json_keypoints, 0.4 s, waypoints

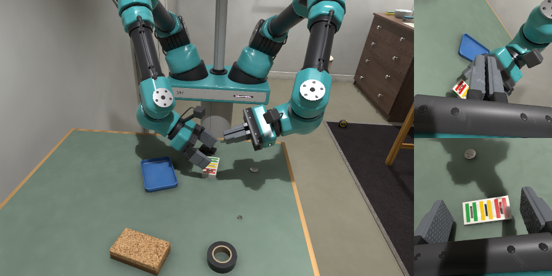R 667 4 64, 9 82 -57, 99 -10 1, 94. L 738 60 165, 21 -94 -28, -76 -34 55, 2. Camera 1310 47 537, -83 -6 -55, -9 100 2
{"right": {"points": [656.9, -94.1, 132.3, 610.9, 10.0, 63.9, 724.0, -1.5, 64.8]}, "left": {"points": [712.6, 172.3, 199.1, 729.3, 56.3, 171.0, 746.1, 63.7, 158.9]}}

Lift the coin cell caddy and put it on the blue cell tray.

{"right": {"points": [657.2, -94.4, 92.1, 609.7, 9.3, 24.1, 722.9, -0.4, 25.1]}, "left": {"points": [712.6, 172.2, 199.3, 730.1, 56.5, 170.5, 745.3, 63.3, 159.5]}}
